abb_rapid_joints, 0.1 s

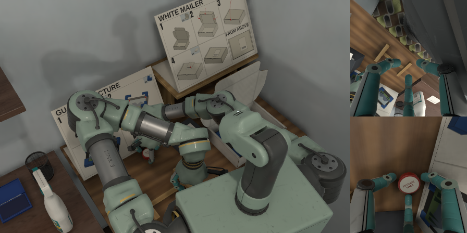R joints 80 -5 -118 49 -101 67 -131, 587 46 878, 9 6 -99, 98 -19 8, 62, tips 0 -39 147, 34 19 147, -34 19 147. L joints 103 10 -99 140 -114 91 -83, 257 19 1089, 0 0 -100, -100 8 0, 39, tips 0 27 146, 24 -14 147, -24 -14 147. Torso joints 491. Base. Camera -243 284 2056, 61 -26 -75, -40 -92 0
T_ROB_R: MoveAbsJ [79.8,-5.4,-118.1,49.4,-100.8,66.8,-131.2], vmax, fine, tool0;
T_ROB_R: g_MoveTo 61.7;
T_ROB_R: Set_thumb [0.0,-38.9,146.9];
T_ROB_R: Set_index [33.7,19.0,146.7];
T_ROB_R: Set_middle [-33.8,19.3,146.7];
T_ROB_L: MoveAbsJ [102.7,9.6,-98.8,139.8,-114.0,91.0,-82.7], vmax, fine, tool0;
T_ROB_L: g_MoveTo 39.2;
T_ROB_L: Set_thumb [0.0,27.4,146.4];
T_ROB_L: Set_index [23.9,-14.0,146.8];
T_ROB_L: Set_middle [-24.0,-13.8,146.9];
Set_torso [490.6];
Set_base [0.0,0.0,0.0];

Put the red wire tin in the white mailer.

T_ROB_R: MoveAbsJ [79.7,-5.5,-118.2,49.3,-100.8,66.7,-131.2], vmax, fine, tool0;
T_ROB_R: g_MoveTo 55.3;
T_ROB_R: Set_thumb [0.0,-33.8,146.8];
T_ROB_R: Set_index [28.7,17.0,146.7];
T_ROB_R: Set_middle [-28.8,17.3,146.7];
T_ROB_L: MoveAbsJ [102.7,9.6,-98.8,139.8,-113.9,91.0,-82.8], vmax, fine, tool0;
T_ROB_L: g_MoveTo 39.3;
T_ROB_L: Set_index [23.8,-14.1,146.9];
T_ROB_L: Set_middle [-24.7,-13.9,147.2];
Set_base [0.0,-0.1,0.0];
